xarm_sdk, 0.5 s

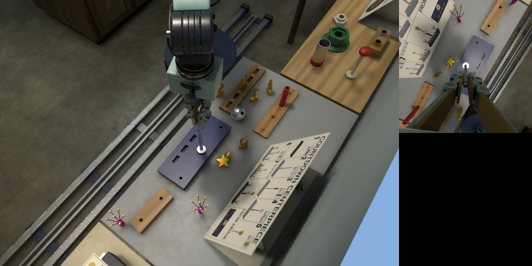R 650 -802 264, 0 0 -100, -93 -36 0, 11. Base. Camera 980 -1179 1077, -32 36 -87, 79 61 -4
arm.set_servo_cartesian([649.8, -802.4, 264.4, -179.8, 0.1, -69.0])
arm.set_gripper_position(55)
base.move(0.0, 0.0, 0.0)

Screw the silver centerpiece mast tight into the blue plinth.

arm.set_servo_cartesian([649.8, -802.4, 264.4, -179.7, 0.1, -85.8])
arm.set_gripper_position(38)
